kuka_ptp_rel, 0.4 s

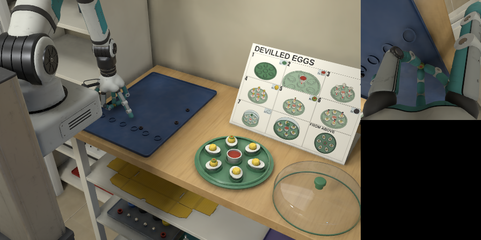R joints -25 55 106 0 19 20, 498 205 17, 0 0 -100, 100 9 0, 13, tips 0 -14 132, 108 -35 134, 9 12 132, -9 12 132, -108 -36 133. Torso joints 863. Base. Camera -402 -757 867, 66 47 -58, 56 -83 -4

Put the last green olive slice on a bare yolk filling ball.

PTP_REL {A1 8.25, A2 -7.84, A3 8.11, A4 -0.03, A5 -0.34, A6 -5.58}
GRIP(12.4)
SET_little({little_x -3.0, little_y -0.4, little_z -2.9})
